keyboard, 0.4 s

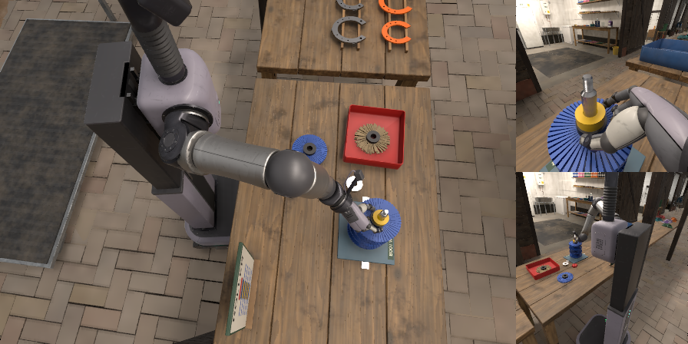R 261 957 234, 73 67 16, 22 0 -98, 31, tips 13 10 104, 13 70 105, 5 38 53, -9 36 46. Base. Camera 1141, -7 92 37, 100 8 0

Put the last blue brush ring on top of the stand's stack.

> a59 r7 w22 q5 z12 thumb 0 -6 0 index 0 3 0 middle 0 -1 7 ring 0 -1 6
